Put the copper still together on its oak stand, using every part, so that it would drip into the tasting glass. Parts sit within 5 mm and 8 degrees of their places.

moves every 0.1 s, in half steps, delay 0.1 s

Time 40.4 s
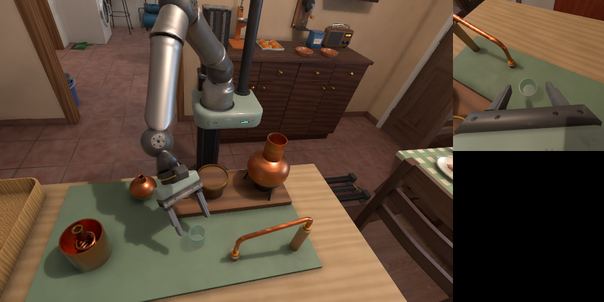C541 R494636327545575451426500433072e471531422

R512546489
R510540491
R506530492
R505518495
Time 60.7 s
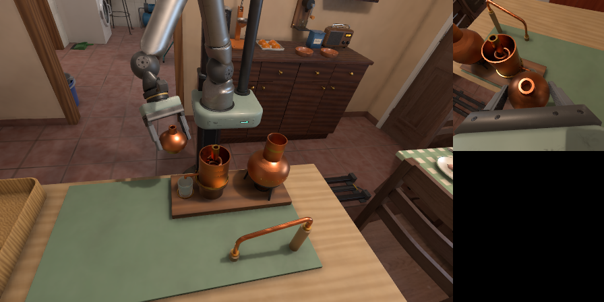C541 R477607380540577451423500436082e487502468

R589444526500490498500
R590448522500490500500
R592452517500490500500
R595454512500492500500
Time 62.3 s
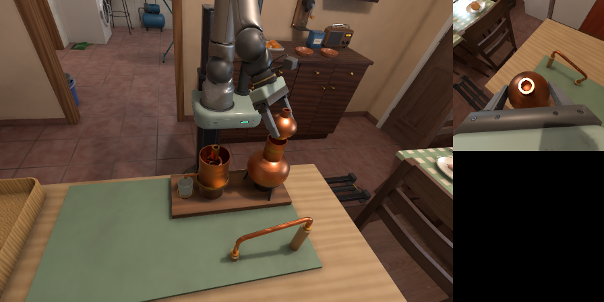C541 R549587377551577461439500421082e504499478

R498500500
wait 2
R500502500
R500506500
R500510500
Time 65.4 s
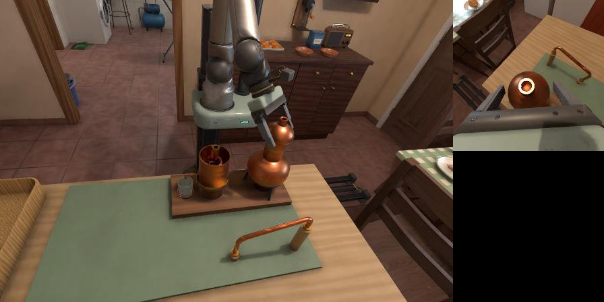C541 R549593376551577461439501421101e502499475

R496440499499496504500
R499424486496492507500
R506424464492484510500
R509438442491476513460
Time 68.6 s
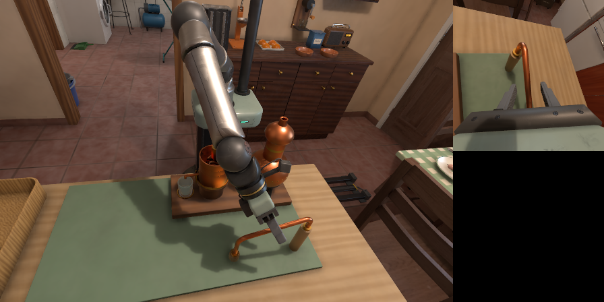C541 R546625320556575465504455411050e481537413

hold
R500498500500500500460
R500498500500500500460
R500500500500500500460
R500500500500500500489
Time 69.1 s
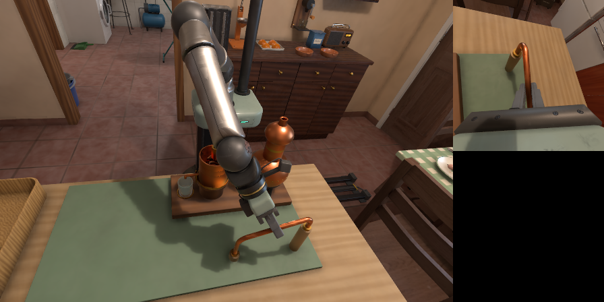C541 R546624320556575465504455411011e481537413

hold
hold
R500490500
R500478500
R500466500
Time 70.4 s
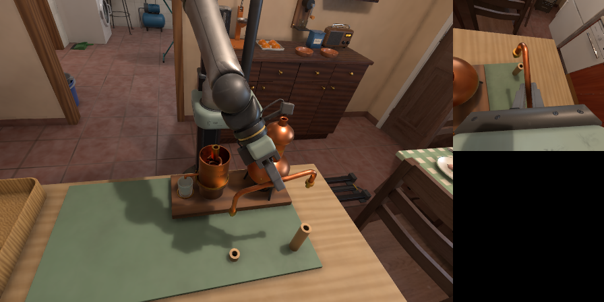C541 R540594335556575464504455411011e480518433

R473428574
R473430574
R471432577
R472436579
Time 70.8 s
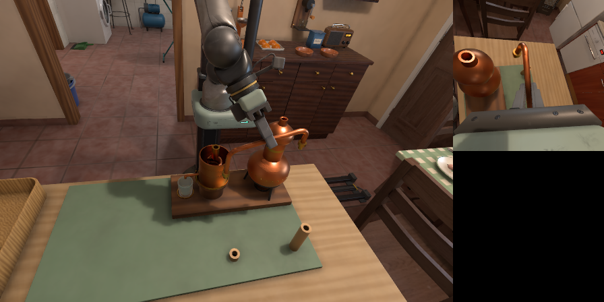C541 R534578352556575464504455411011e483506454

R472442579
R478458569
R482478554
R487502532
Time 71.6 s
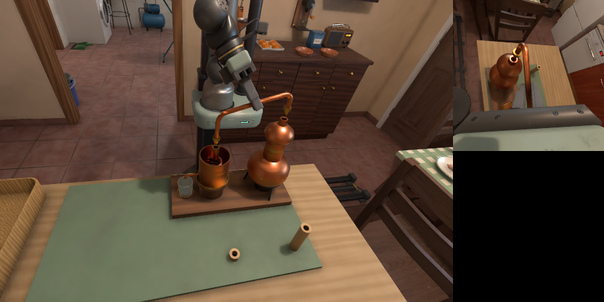C541 R527569371556575465505455411011e502499478

hold
hold
hold
R500502500
R500506500
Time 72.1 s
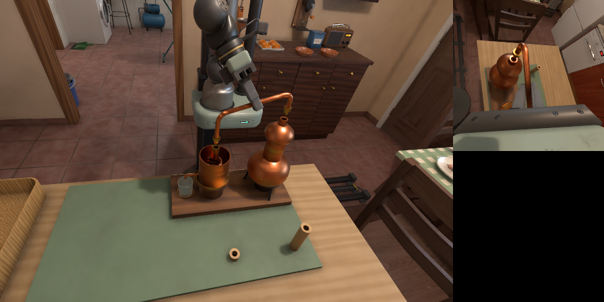C541 R527570371556575465505455411011e502499478

R500510500
R500510500
R500508500
R500508500
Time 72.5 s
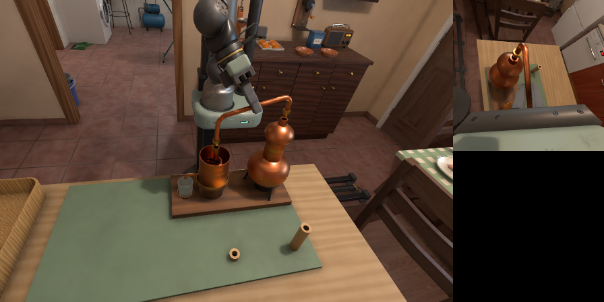C541 R527572371556575465505455411011e501499477

R500510500
R500510500
R498510500
R498510500
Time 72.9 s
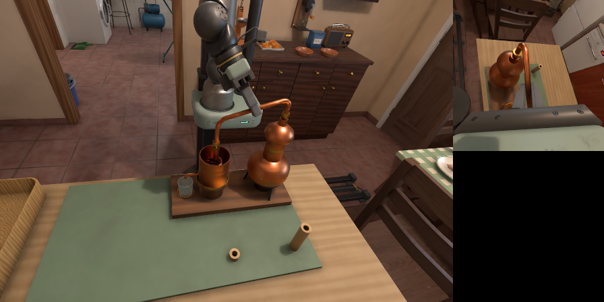C541 R527574371556575465505455411011e500499477

R500508500
R500508500
R500508500
hold
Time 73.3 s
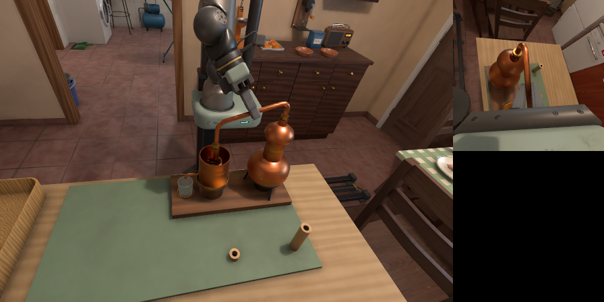C541 R527576371556575465505455411011e499499476

hold
R500500500500500500529
hold
hold
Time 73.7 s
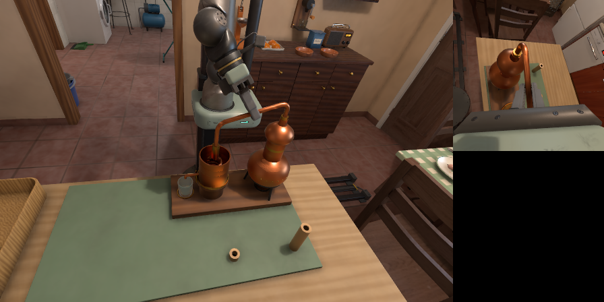C541 R527576371556575465505455411028e499499476

hold
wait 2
R496488507
R491472513
R488452519
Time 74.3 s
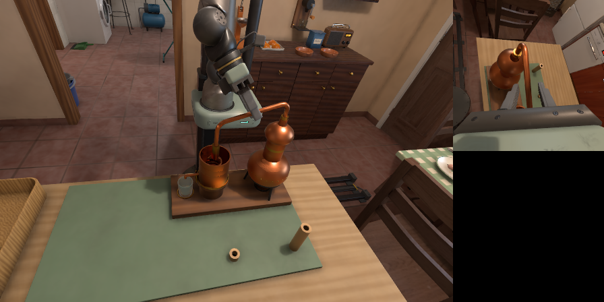C541 R527575372556575465505455411040e500499477

R485438524
R486434526e556500528
R487438522
R489454515
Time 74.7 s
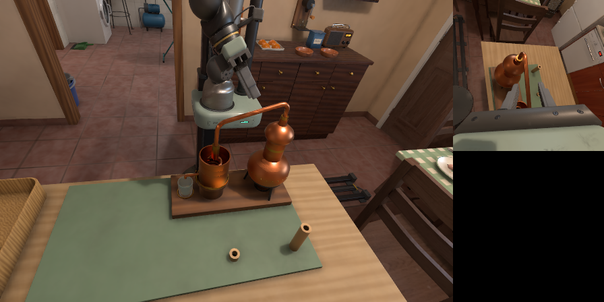C541 R523561378556575465504455411040e513499485

R492468510
R497486505
hold
hold
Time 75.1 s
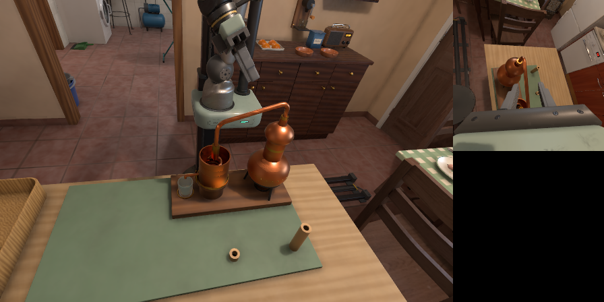C541 R522555379556575465505455411040e515499486

hold
hold
hold
hold
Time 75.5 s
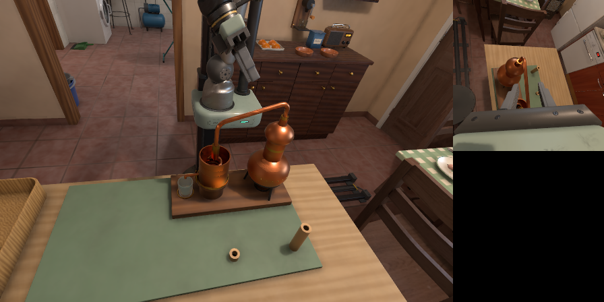C541 R522555379556575465505455411040e515499486

hold
hold
hold
hold
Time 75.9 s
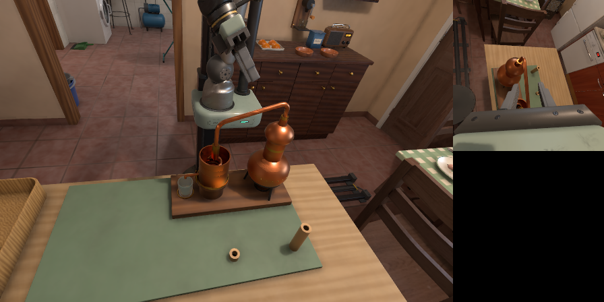C541 R522555379556575465505455411040e515499486

done
